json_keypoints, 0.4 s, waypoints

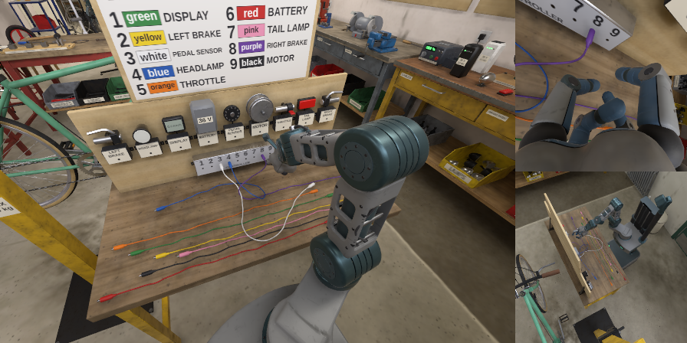R 536 -255 106, 54 -30 -78, -48 -87 0, 13, tips 0 -16 158, 45 0 157, 0 16 157, 23 0 98. Base. Head -27 43. Camera 14 125 671, 64 -34 -69, -46 -89 0
{"arm": {"points": [471.0, -219.4, 199.9, 544.2, -241.0, 105.8, 528.3, -269.7, 105.8], "thumb": [0.0, -15.8, 157.5], "index": [45.3, 0.0, 157.4], "middle": [0.0, 16.0, 157.4], "ring": [23.5, 0.0, 98.2]}, "base": [0.0, 0.0, 0.000], "head": [-0.479, 0.758]}

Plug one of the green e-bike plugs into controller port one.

{"arm": {"points": [452.9, -249.9, 208.1, 498.6, -282.8, 100.9, 472.5, -302.8, 100.9], "thumb": [0.0, -15.9, 157.8], "index": [44.7, 0.0, 157.4], "ring": [23.4, 0.0, 98.1]}, "head": [-0.476, 0.757]}
